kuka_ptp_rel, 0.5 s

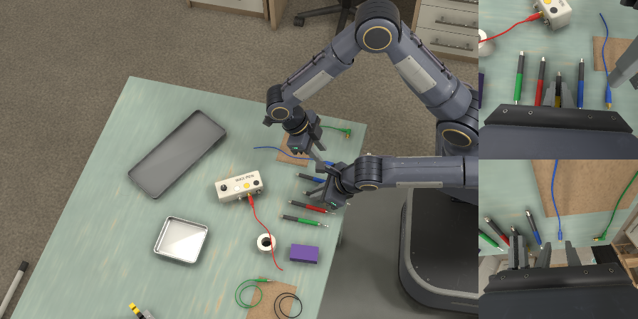R joints 110 26 31 94 -8 70 20, 95 -525 840, 8 45 -89, -99 16 0, 28. L joints -64 106 52 25 128 -47 -16, 196 -523 797, -9 -57 -82, -99 16 0, 10. Torso joints 458. Camera 948 -432 2313, -47 -18 -86, -17 98 -11

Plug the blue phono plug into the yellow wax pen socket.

R: PTP_REL {A1 -0.19, A2 0.17, A3 -1.38, A4 0.59, A5 1.23, A6 0.84, A7 -0.37}
L: PTP_REL {A1 -0.15, A2 0.14, A3 0.12, A4 -0.43, A5 0.08, A6 -0.15, A7 -0.23}
L: GRIP(0.0)
